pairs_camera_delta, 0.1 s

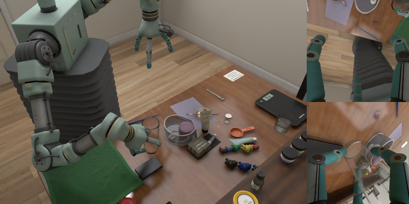R -17 159 988, 47 33 82, 61 -79 -3, 61, tips 0 -35 146, 34 20 146, -35 20 146. L -5 -194 1020, 4 75 66, -14 66 -74, 142, tips 0 82 147, 71 -41 147, -71 -41 147. Camera 862, -4 -75 -66

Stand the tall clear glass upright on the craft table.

R: position x=-31 y=-20 z=+36 rotation rx=-0.1 ry=-6.6 rz=-5.6 grip=-15 thumb thumb_x=+0 thumb_y=+6 thumb_z=-1 index index_x=-20 index_y=-4 index_z=-6 middle middle_x=+20 middle_y=-6 middle_z=-6 | L: position x=+0 y=+0 z=+0 rotation rx=-0.1 ry=+0.1 rz=+0.0
